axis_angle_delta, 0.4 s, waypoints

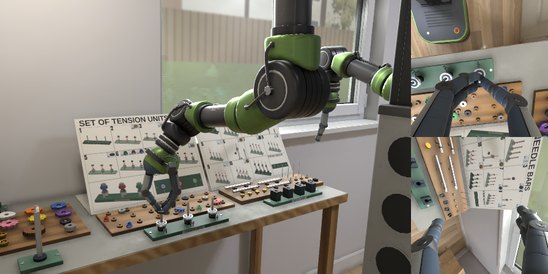R 456 -267 256, 69 -8 -72, 72 4 69, 126, tips 0 -75 146, 12 74 147, -12 74 147. L 381 319 79, -3 2 -100, 18 98 1, 3, tips 0 11 146, 12 -8 147, -12 -10 147. Base. Camera -420 669 423, 84 -50 -19, -51 -86 2

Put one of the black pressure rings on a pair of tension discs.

right position: 0.0 0.0 0.0; thumb: 0.0 0.0 0.0; index: 0.0 0.0 0.0; middle: 0.0 0.0 0.0
left position: -0.1 0.0 -0.3; rotation: 0.09 -1.00 -0.02 4.4; gripper: 0.0; thumb: 0.0 -0.7 -0.3; index: 0.0 0.6 -0.2; middle: 0.0 0.6 -0.2
base: 0.0 0.0 0.0
